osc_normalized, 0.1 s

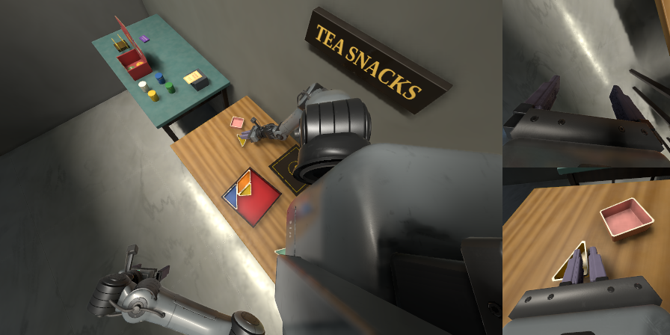R 284 -614 853, 80 -14 -58, -25 -96 -11, 16. L 514 113 1049, 7 -6 -100, -100 -6 -6, 94. Base. Head -83 69. Camera 167 -56 1762, 4 -36 -93, -99 -12 0

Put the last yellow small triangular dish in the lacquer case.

[0.000, 0.000, 0.000, 0.000, 0.000, 0.000, 0.99, 0.000, 0.000, 0.000, 0.000, 0.000, 0.000, -1.00, 0.000, 0.000, 0.000, 0.000, 0.000]
